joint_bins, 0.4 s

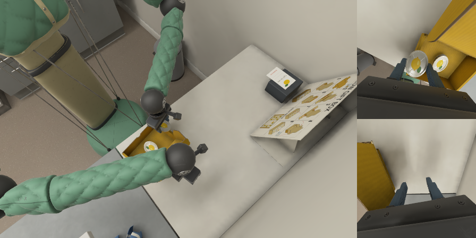R joints 55 27 -71 83 59 -87 -36, 830 -86 176, 0 0 -100, 100 -5 0, 50. L joints 36 29 -66 105 43 -93 69, 617 38 116, 0 1 -100, 8 -100 -1, 52. Torso joints 946. Base. Camera 961 -180 967, -32 29 -90, 81 58 -10

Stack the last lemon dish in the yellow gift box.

128 128 128 128 128 128 128 116 132 102 115 111 121 130 112 89 128 128 128 128
